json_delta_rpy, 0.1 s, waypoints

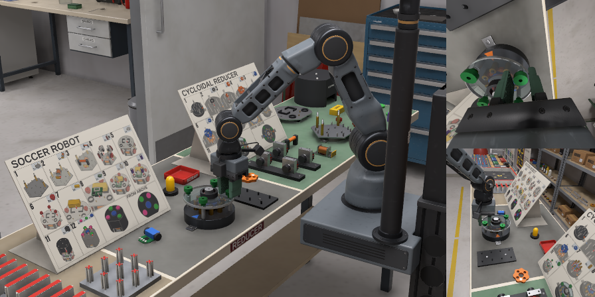R 373 240 93, -1 0 -100, -98 21 0, 29. Base. Camera -544 1677 899, 51 -78 -37, -84 -54 -2

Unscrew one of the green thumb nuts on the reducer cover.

{"arm": {"position": {"x": 0.1, "y": 0.0, "z": 0.3}, "rotation": {"roll": 0.0, "pitch": -0.1, "yaw": -0.3}, "grip": 0.20}, "base": {"forward": 0.2, "left": 0.0, "turn_left": 0.1}}
